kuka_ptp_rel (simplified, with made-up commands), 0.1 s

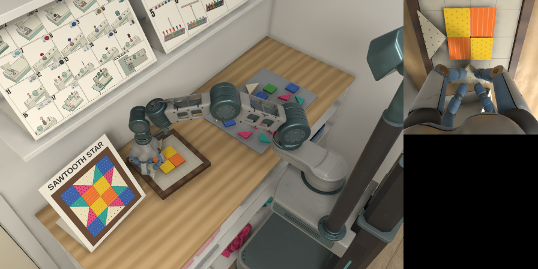R joints 0 -43 56 55 0 69 -83, 604 355 67, 0 0 -100, -59 81 0, 31, tips 0 -25 158, 24 0 158, 0 24 158, -24 0 157. Torso joints 530. Base. Camera -102 852 1229, 43 -49 -76, -76 -65 -1

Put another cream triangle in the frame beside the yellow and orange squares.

PTP_REL {A1 0.19, A2 -0.23, A3 0.18, A4 0.34, A5 -0.01, A6 -0.51, A7 0.05}
GRIP(15.7)
